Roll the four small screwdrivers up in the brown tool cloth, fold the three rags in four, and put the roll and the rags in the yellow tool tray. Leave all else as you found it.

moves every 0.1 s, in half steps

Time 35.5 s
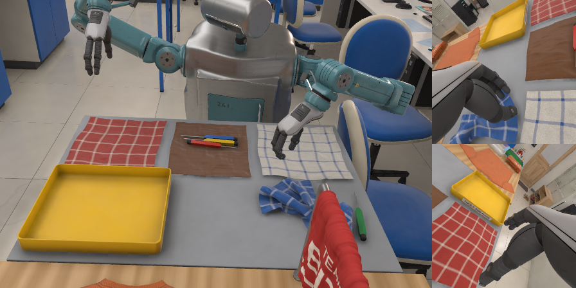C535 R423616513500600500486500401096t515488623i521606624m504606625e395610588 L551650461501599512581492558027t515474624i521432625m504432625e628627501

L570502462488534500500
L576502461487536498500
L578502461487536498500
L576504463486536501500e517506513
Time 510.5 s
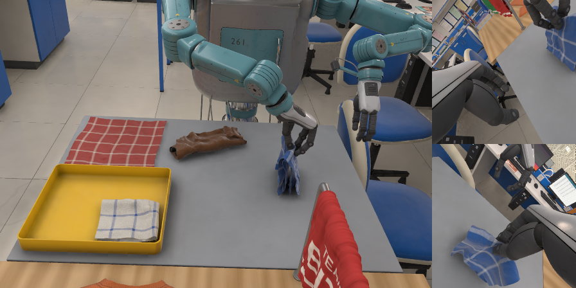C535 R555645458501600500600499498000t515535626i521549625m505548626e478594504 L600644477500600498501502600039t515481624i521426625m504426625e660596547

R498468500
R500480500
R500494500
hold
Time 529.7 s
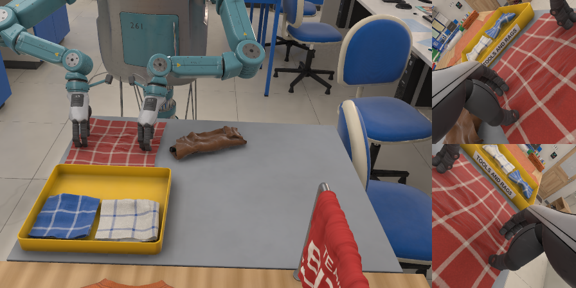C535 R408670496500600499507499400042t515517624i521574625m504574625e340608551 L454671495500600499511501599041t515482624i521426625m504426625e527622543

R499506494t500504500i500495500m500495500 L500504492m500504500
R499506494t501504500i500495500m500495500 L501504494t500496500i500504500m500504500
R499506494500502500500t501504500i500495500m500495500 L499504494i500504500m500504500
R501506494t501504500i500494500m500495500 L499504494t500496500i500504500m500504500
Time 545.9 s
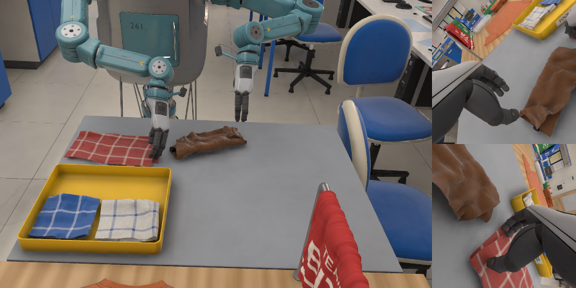C535 R459670489470595492525500403059t515511624i521588625m504583625e398612537 L521646501500600497501503600040t515481624i521426626m504426626e576596577

R503500504500514500500i501499500
R502500502500510500500i501497501
R502502500500508500500i500496501
R502502500i500496501
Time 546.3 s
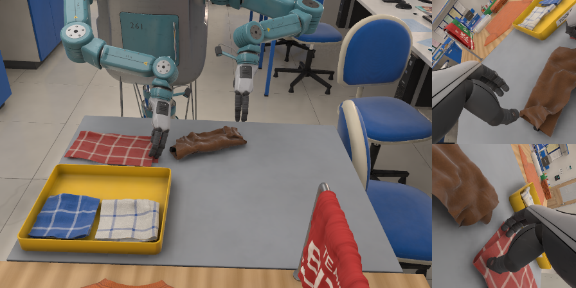C535 R460670489470595494517499401059t515511624i521588625m504583625e401613538 L521646501500600497501503600040t515481624i521426626m504426626e576596577

Ri500495500
Ri500495500 L500500500
Ri500494500
hold
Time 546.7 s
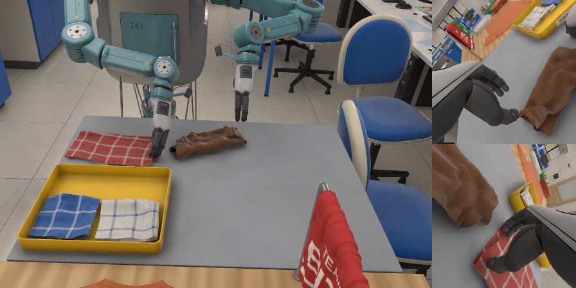C535 R460670489470595494516499401057t515511624i521584625m504583625e401613538 L521646501500600497501503600040t515481624i521426626m504426626e576596577

R498496500i500495500
R498488500
R500478500i500499500
R500470500i500502500
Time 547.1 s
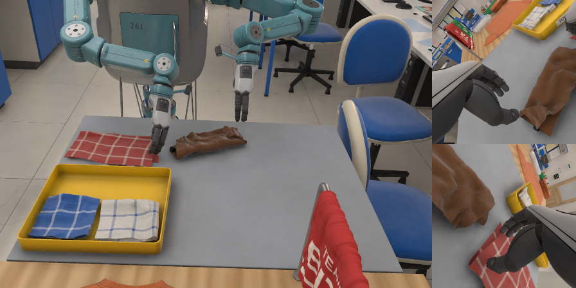C535 R460667489470595495516500401056t515511624i521580625m504583625e400612537 L521646501500600497501503600040t515481624i521426626m504426626e576596577

R500474500
Ri500502500
hold
hold
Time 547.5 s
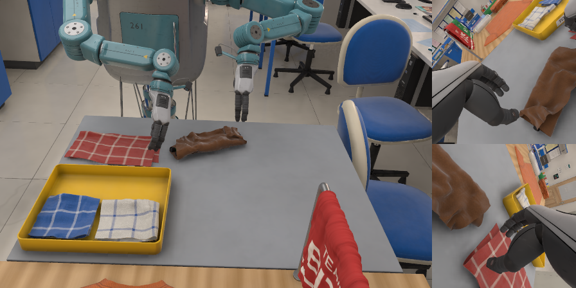C535 R460664489470595495516500401057t515511624i521583625m504583625e400610537 L521646501500600497501503600040t515481624i521426626m504426626e576596577

R490494500501488496500t500502500i500499500
R480488502502476491500t500507500i500495500m500498500
R476486501504470489500t500502500i500499500m500499500
R476488501504468489500t500507500i500495500m500497500
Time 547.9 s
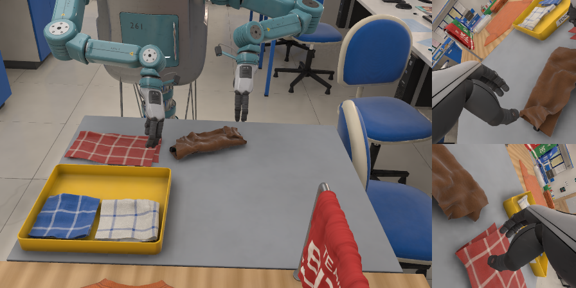C535 R456662489477597492533500406051t515515624i521580625m504581625e390610535 L521646501500600497501503600040t515481624i521426626m504426626e576596577

R478488502504470491500t500498500i500501500m500499500
R478488502504470491500i500501500e439488500
R476492501504470491500
R476494501504470491500
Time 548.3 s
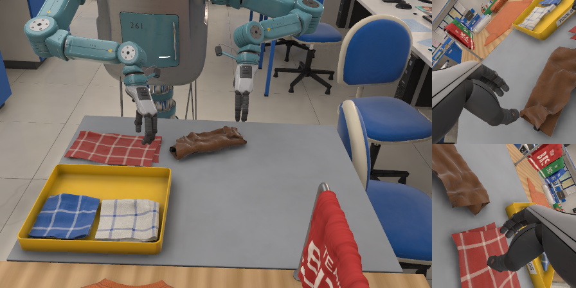C535 R452660490484598490551500414052t515514624i521580625m504580625e377608535 L521646501500600497501503600040t515481624i521426626m504426626e576596577

R476496501505470493500
R476498501505470495500
R476500501505470495500
R478500500505470495500
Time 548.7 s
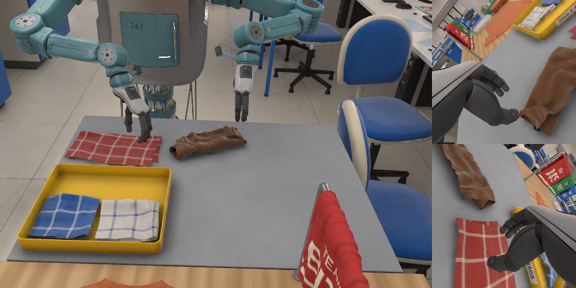C535 R447660490491599491571500430052t515513624i521580625m504580625e366607537 L521646501500600497501503600040t515481624i521426626m504426626e576596577

R477502498505470495500
R475502499505470495500
R476504501505470495500
R476504501506470497500
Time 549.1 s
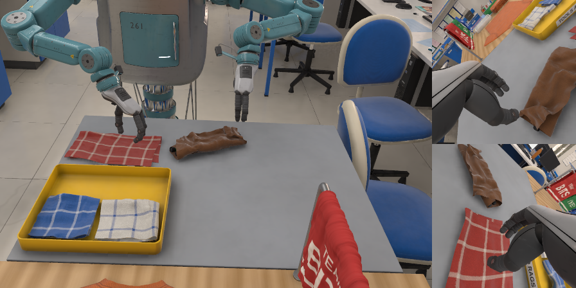C535 R442660490496600493585500447052t515513624i521580625m504580625e360605539 L521646501500600497501503600040t515481624i521426626m504426626e576596577

R475506499506468497500
R477506498504468497500e486492503
R476508501504468497500e490496502
R476510501506468499500
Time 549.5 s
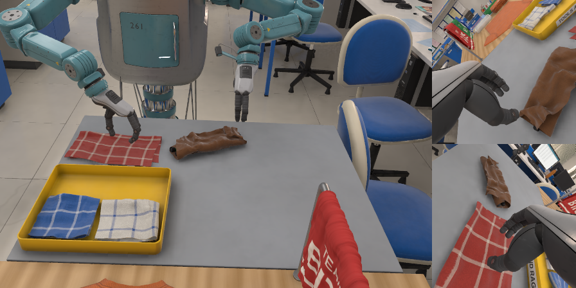C535 R437662490500600496595499468052t515513624i521580625m504580625e357604539 L521646501500600497501503600040t515481624i521426626m504426626e576596577

R480510500506470497500
R482510499504472497500
R484510499502478500500
R486508501502482502500
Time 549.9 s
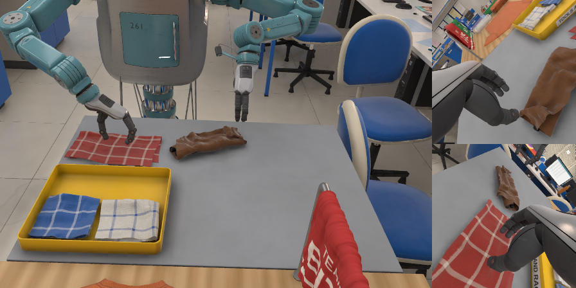C535 R433664490501600499599499486052t515513624i521580625m504580625e357606540 L521646501500600497501503600040t515481624i521426626m504426626e576596577

R490506500502486502500
R494504499502490500500
R496504501
R498502500
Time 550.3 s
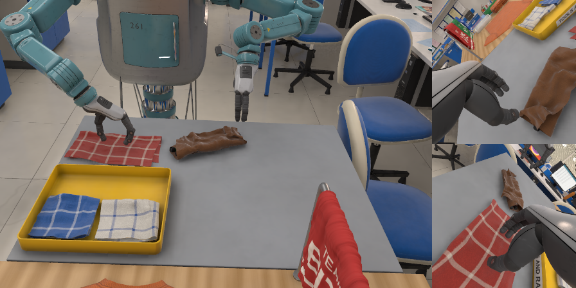C535 R432665490501600500600499492052t515513624i521580625m504580625e358607540 L521646501500600497501503600040t515481624i521426626m504426626e576596577

hold
hold
R502506500
R502514500
R500518500
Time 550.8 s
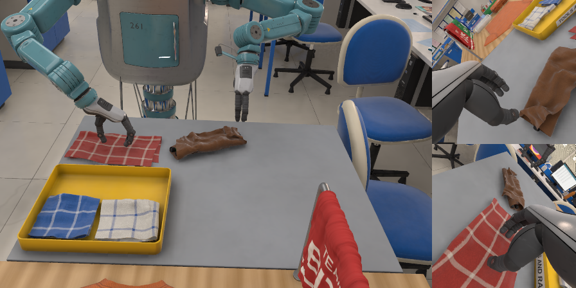C535 R432666490501600500600499492052t515513624i521580625m504580625e359608540 L521646501500600497501503600040t515481624i521426626m504426626e576596577

R500516498
R502514500
R502512500
R500512500
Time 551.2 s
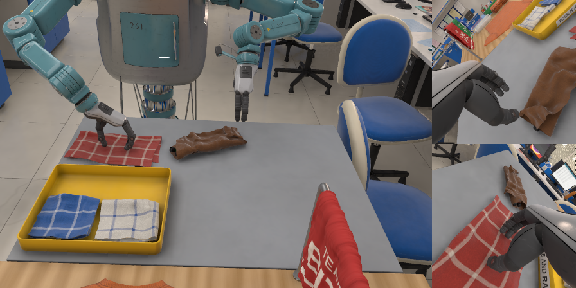C535 R432669490501600500600499492052t515513624i521580625m504580625e360610540 L521646501500600497501503600040t515481624i521426626m504426626e576596577

R500510500
R500506500
R500504500
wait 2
R502504500t500505500i500495500m500495500
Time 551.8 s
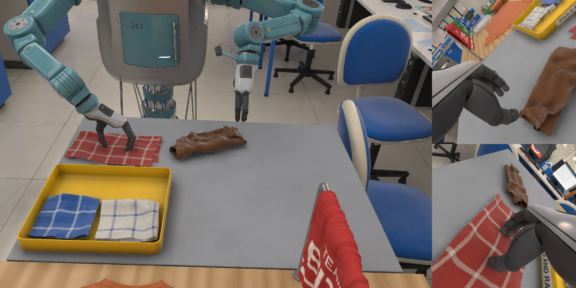C535 R432670490501600500600499492052t515513624i521580625m504580625e360610540 L521646501500600497501503600040t515481624i521426626m504426626e576596577

R504504499
R504504499i500495500m500495500
R506504499t500505500i500495500m500495500
R506504501i500495500m500495500
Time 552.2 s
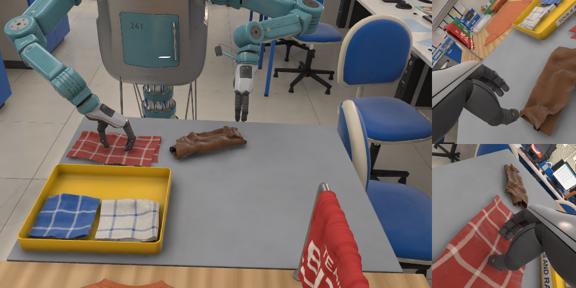C535 R433670489501600500600499492043t515516624i521574625m504574625e361610540 L521646501500600497501503600040t515481624i521426626m504426626e576596577

R506504501t500504500i500495500m500495500
R506504501t500504500i500495500m500495500
R506504499t500504500i500495500m500495500
R506504499t500505500i500495500m500495500
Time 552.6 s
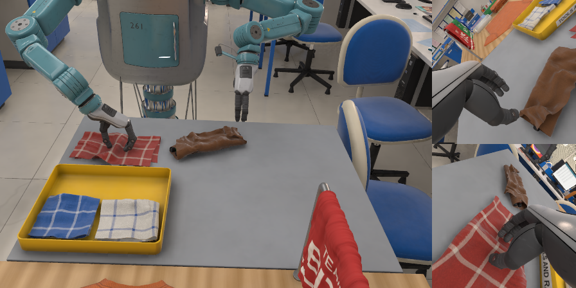C535 R434670489501600500600499492034t515519624i521568626m504568625e362610539 L521646501500600497501503600040t515481624i521426626m504426626e576596577

R506504501t500505500i500495500m500495500
R506504501t500505500i500494500m500495500
R506504501t500505500i500494500m500495500
R506504499t500505500i500494500m500495500
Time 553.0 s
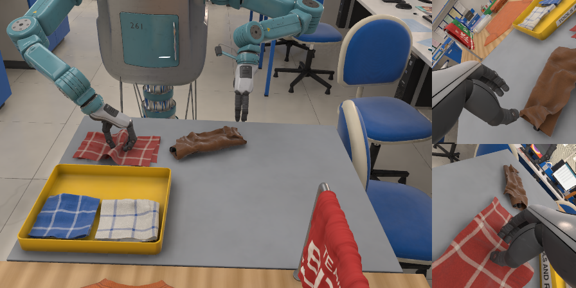C535 R435670489501600500600499492025t515523624i521563626m504563625e363610539 L521646501500600497501503600040t515481624i521426626m504426626e576596577

R504504499t500505500i500494500m500495500
R504504501t500506500i500494500m500495500
R506504501t500506500i500494500m500495500
R506504501t500506500i500493499m500495500
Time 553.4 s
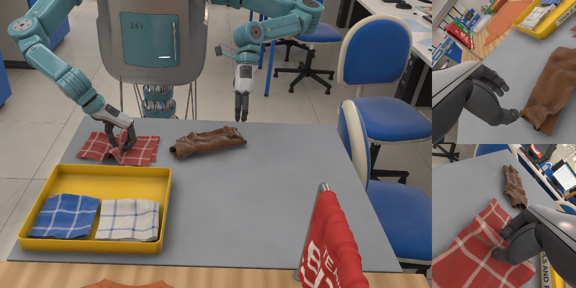C535 R437670489501600500600499492011t515529625i521555626m504556625e364610539 L521646501500600497501503600040t515481624i521426626m504426626e576596577

R506504501t501506500i500493499m500495500
R506504501t501506500i500494499m500495500
R506504499t501507500m500495500
R504504499t500504500i500499500m500497500
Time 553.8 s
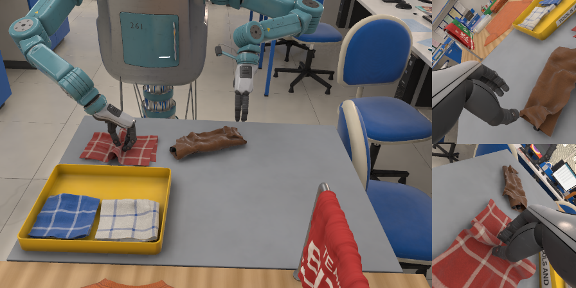C535 R438670489501600500600499492002t515532625i522549625m504550626e365610539 L521646501500600497501503600040t515481624i521426626m504426626e576596577

R504504499t501510497i499494498m500498499
R502506502t502517495i498489496m500495498
Rt502522493i498487495m500494497e502494498
hold
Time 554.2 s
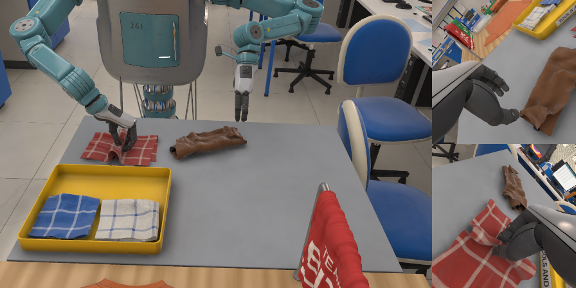C535 R438670489501600500600499492001t514533625i521549625m504549626e365610538 L521646501500600497501503600040t515481624i521426626m504426626e576596577

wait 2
Rm501494497
R498504500
R498498500
R498492500
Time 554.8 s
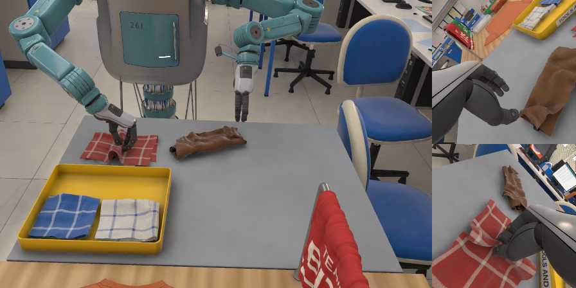C535 R438670489501600500600499492000t514533626i521548625m504549626e365609538 L521646501500600497501503600040t515481624i521426626m504426626e576596577

R498482498
R498474500
R500468500
R500466500
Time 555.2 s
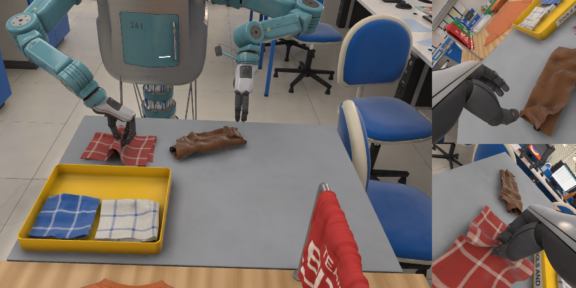C535 R438664489501600500600499492000t514533626i521548625m504549626e363607538 L521646501500600497501503600040t515481624i521426626m504426626e576596577

R500464500
R498464500
R498466500
R498466500
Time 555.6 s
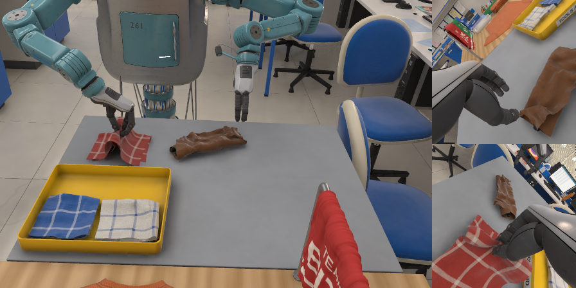C535 R438656489501600500600499492000t514533626i521548625m504549626e362604537 L521646501500600497501503600040t515481624i521426626m504426626e576596577

R498466498
R498466500
R498464500
R498464500
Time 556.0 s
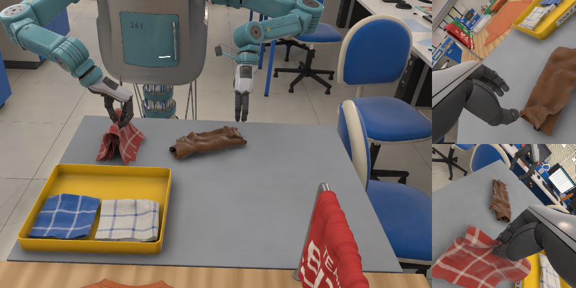C535 R437649489501600500600499492000t514533626i521548625m504549626e361600537 L521646501500600497501503600040t515481624i521426626m504426626e576596577

R498466500
R498466500e497476494
R498464500
R498468500
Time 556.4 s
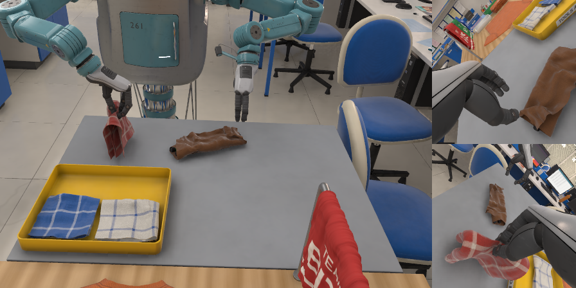C535 R437641489501600500600499492000t514533626i521548625m504549626e360596536 L521646501500600497501503600040t515481624i521426626m504426626e576596577

R500480500
hold
hold
hold
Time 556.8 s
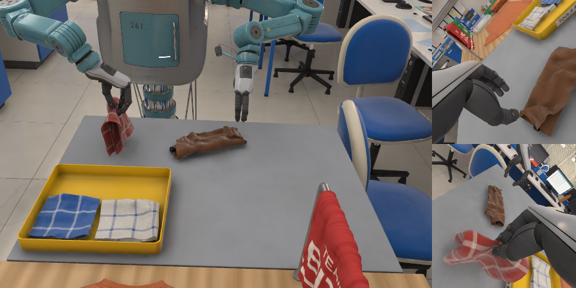C535 R437640489501600500600499492000t514533626i521548625m504549626e359595536 L521646501500600497501503600040t515481624i521426626m504426626e576596577

hold
hold
hold
hold
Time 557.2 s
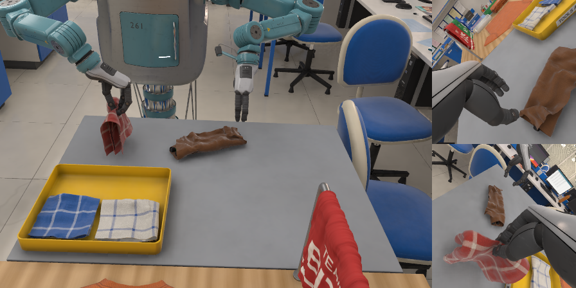C535 R437640489501600500600499492000t514533626i521548625m504549626e359595536 L521646501500600497501503600040t515481624i521426626m504426626e576596577

hold
R498492498500504500500
R497484496498510500500
R495476493498518500500
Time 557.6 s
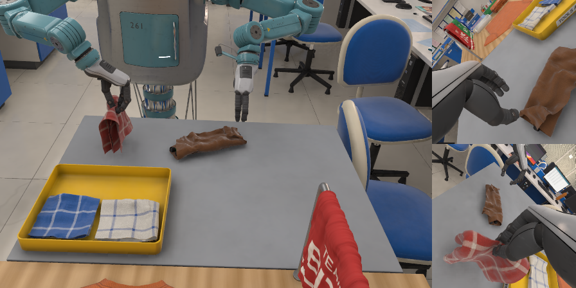C535 R437637489501600499599499487000t514533626i521548625m504549626e359594536 L521646501500600497501503600040t515481624i521426626m504426626e576596577

R494472491498522500500
R493470485496526499500
R493470483494528499500
R490474481494528499500
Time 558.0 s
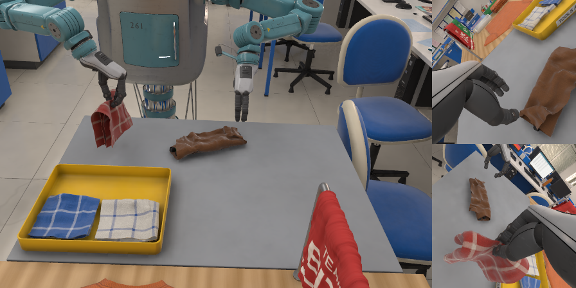C535 R435631486501600496595498468000t514533626i521548625m504549626e355590537 L521646501500600497501503600040t515481624i521426626m504426626e576596577

R490480478494528499500
R491486475494528499500
R493488473494528499500
R490490469493528497500e496484501
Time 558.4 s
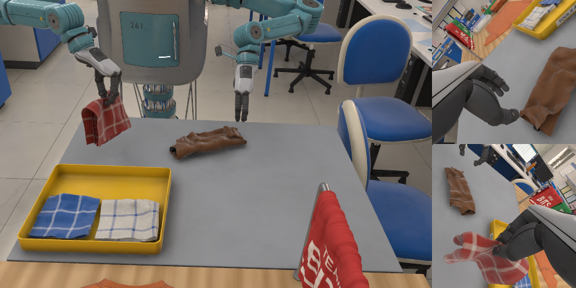C535 R433628480501600491586495449000t514533626i521548625m504549626e354587537 L521646501500600497501503600040t515481624i521426626m504426626e576596577

R489490465491528496500
R489490461489528496500
R490492459489528496500
R492492457489528496500
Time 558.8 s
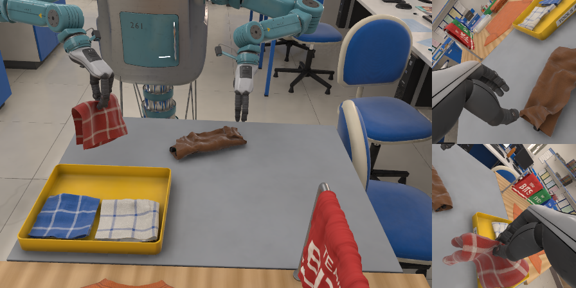C535 R431626471501599484573488433000t514533625i521548625m504549626e354585537 L521646501500600497501503600040t515481624i521426626m504426626e576596577

R491494455489528496500
R491496453489528496500
R491496453489528494500
R491498451489526494500
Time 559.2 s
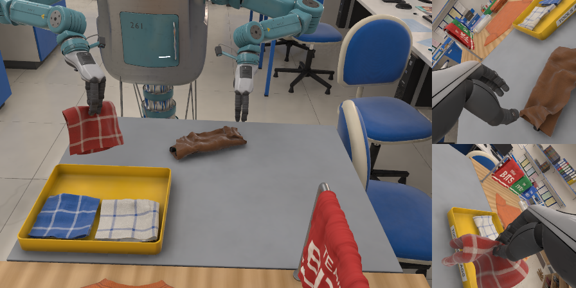C535 R429625462501597477559481422000t514533625i521548625m504549626e357586536 L521646501500600497501503600040t515481624i521426626m504426626e576596577

R491498451489526494500
R491498451487526494500
R491500451487524494500e521504492
R493502451487524494500
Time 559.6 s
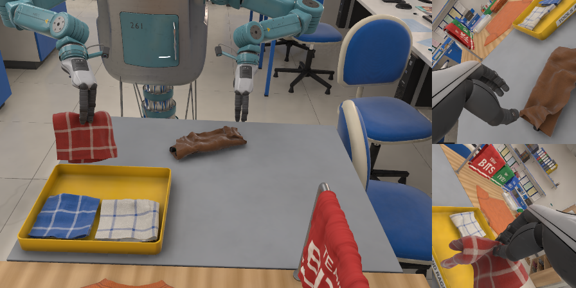C535 R427625449500595467541470414000t513533625i521548625m504549626e361588534 L521646501500600497501503600040t515481624i521426626m504426626e576596577

R492500449486524492500
R494500446486524490500
R493502442484524491500
R493502440484524489500
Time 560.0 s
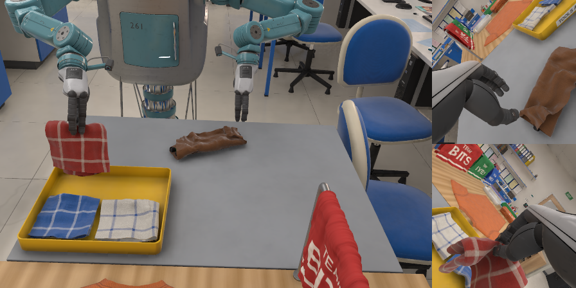C535 R426625437500591458523459412000t513533625i521548625m504549626e368591532 L521646501500600497501503600040t515481624i521426626m504426626e576596577

R493504442484522489500
R493502444484520489500
R494502446484520491500
R495502454486516492500
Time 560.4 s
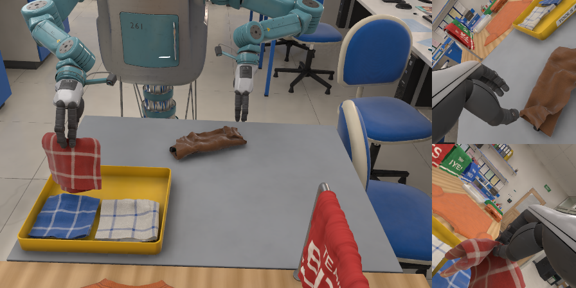C535 R424625425500586448506448415000t513533625i521548625m504549626e380594531 L521646501500600497501503600040t515481624i521426626m504426626e576596577

R497502462489512494500
R497502472491510496500
R499502482493506497500
R500500490496504499500
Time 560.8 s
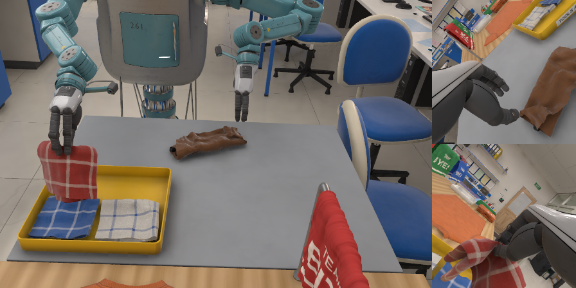C535 R424625419499583444499444417000t513533625i521548625m504549626e389595531 L521646501500600497501503600040t515481624i521426626m504426626e576596577

hold
hold
hold
hold
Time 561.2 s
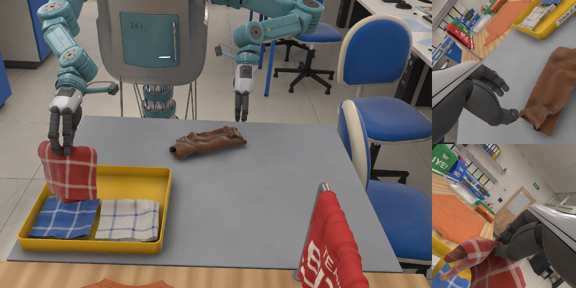C535 R424625419499582443499443418000t513533625i521548625m504549626e390595531 L521646501500600497501503600040t515481624i521426626m504426626e576596577

hold
B504502500
B515508500
B528515500
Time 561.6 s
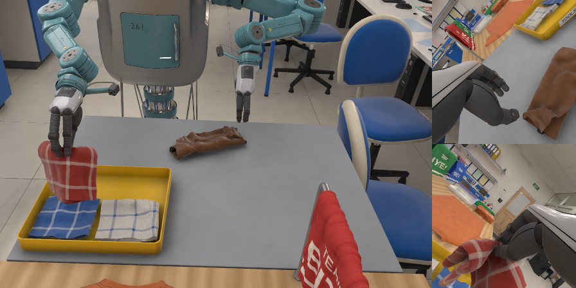C535 R425625416499582443499443418000t513533625i521548625m504549626e392595529 L522645498500600497501503600040t515481624i521426626m504426626e577596574

B539520500
B544522499
B543521499
B535518500
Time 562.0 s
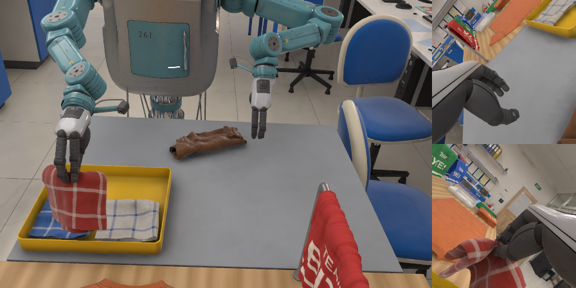C535 R435626396499582443499443418000t513533625i521548625m504549626e400595510 L532646478500600498501502600040t515481624i521426626m504426626e586596556

B522511500
hold
hold
hold
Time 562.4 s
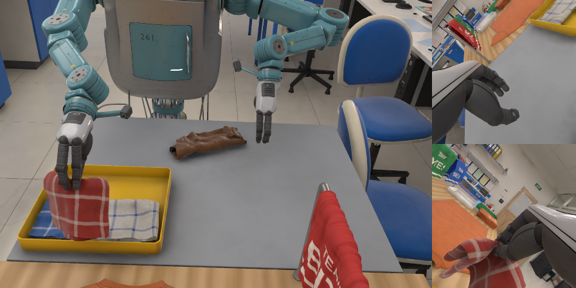C535 R436625393499582443499443418000t513533625i521548625m504549626e403595505 L533646475500600497501503600040t515481624i521426626m504426626e588596550

hold
hold
hold
hold
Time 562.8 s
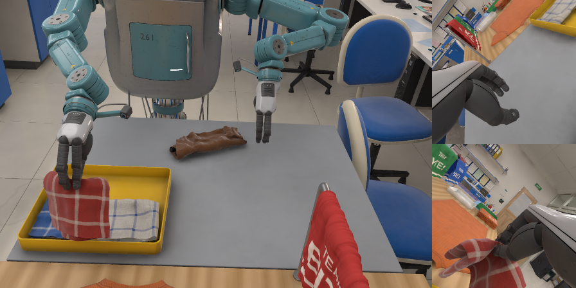C535 R436625393499582443499443418000t513533625i521548625m504549626e403595505 L533646475500600497501503600040t515481624i521426626m504426626e588596550

hold
hold
hold
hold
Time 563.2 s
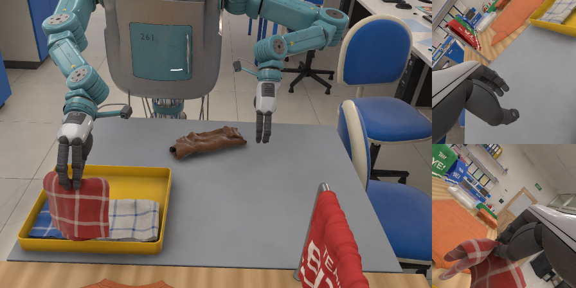C535 R436625393499582443499443418000t513533625i521548625m504549626e403595505 L533646475500600497501503600040t515481624i521426626m504426626e588596550

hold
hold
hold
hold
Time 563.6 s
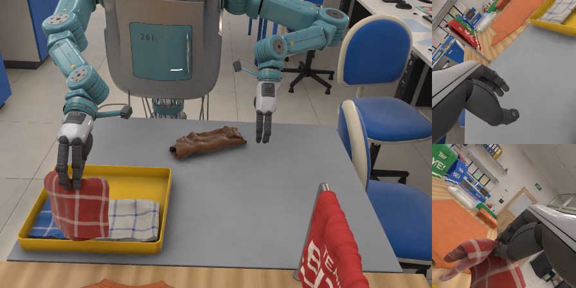C535 R436625393499582443499443418000t513533625i521548625m504549626e403595505 L533646475500600497501503600040t515481624i521426626m504426626e588596550

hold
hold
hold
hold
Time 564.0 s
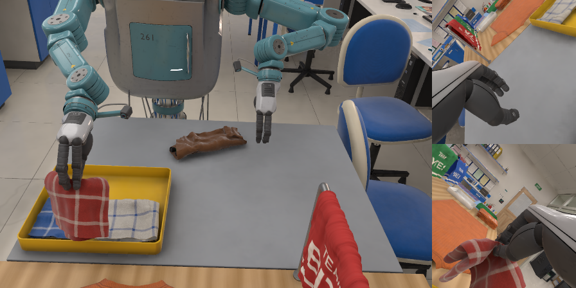C535 R436625393499582443499443418000t513533625i521548625m504549626e403595505 L533646475500600497501503600040t515481624i521426626m504426626e588596550

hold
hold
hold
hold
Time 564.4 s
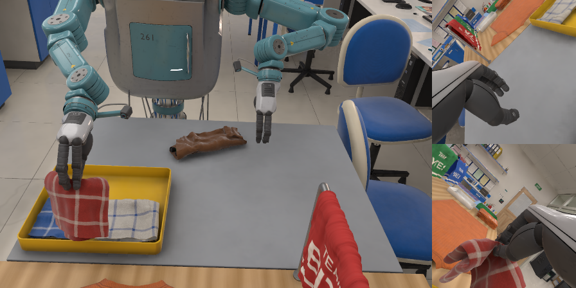C535 R436625393499582443499443418000t513533625i521548625m504549626e403595505 L533646475500600497501503600040t515481624i521426626m504426626e588596550

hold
Re502508502
hold
R500502500498500500500
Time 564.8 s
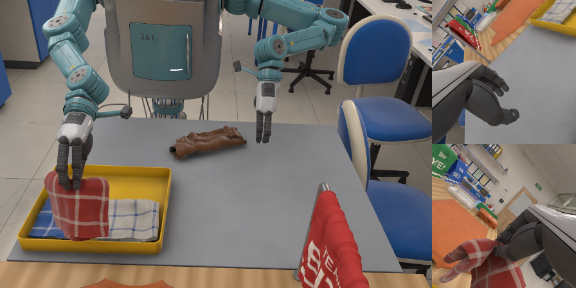C535 R436625393499582443499443418000t513533625i521548625m504549626e403596505 L533646475500600497501503600040t515481624i521426626m504426626e588596550

R501500496494500501500
R501502494490500500500
R503506493485500499500
R502510491484500499500
